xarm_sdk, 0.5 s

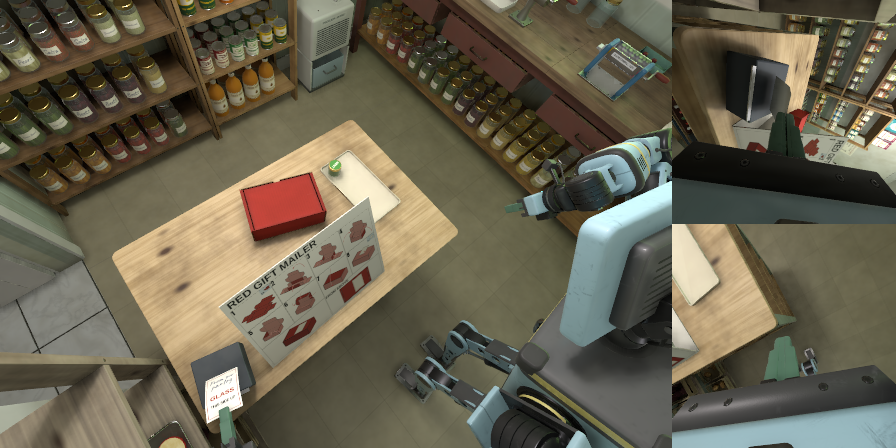R 378 -212 195, 33 0 -94, -32 -94 -11, 0. L 480 660 158, 83 -25 -51, 49 -14 86, 0. Base. Camera 454 483 950, 24 -34 -91, -66 -75 10
right.set_servo_cartesian([378.3, -212.3, 194.8, -173.4, -18.3, -20.8])
right.set_gripper_position(0)
left.set_servo_cartesian([480.0, 659.7, 157.6, 120.4, 0.3, 73.4])
left.set_gripper_position(0)
base.move(0.0, 0.0, 0.0)

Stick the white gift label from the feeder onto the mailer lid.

right.set_servo_cartesian([378.4, -212.4, 194.7, -173.3, -18.4, -20.8])
left.set_servo_cartesian([425.5, 577.7, 195.5, 127.9, 1.4, 76.5])
base.move(0.0, -0.2, 0.0)
